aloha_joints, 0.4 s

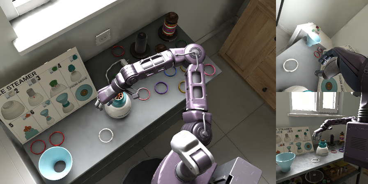R joints 112 61 -110 119 106 -38 -10, 452 -104 177, 8 16 -98, 46 87 17, 25, tips 13 20 105, 20 58 106, 6 58 105, -8 34 55, -18 33 49. Torso joints 611. Base. Camera 167 222 1306, 16 -37 -91, -84 -53 7
[1.949, 1.066, -1.917, 2.080, 1.856, -0.662, -0.180, 0.31, 0.013, 0.020, 0.105, 0.020, 0.058, 0.106, 0.006, 0.058, 0.105, -0.008, 0.034, 0.055, -0.018, 0.033, 0.049, 0.611, 0.000, 0.000, 0.000]

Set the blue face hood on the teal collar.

[1.758, 0.822, -1.820, 1.972, 1.909, -0.454, -0.290, 0.31, 0.013, 0.020, 0.104, 0.020, 0.058, 0.106, 0.006, 0.059, 0.105, -0.008, 0.033, 0.055, -0.018, 0.033, 0.050, 0.611, 0.000, 0.000, 0.000]
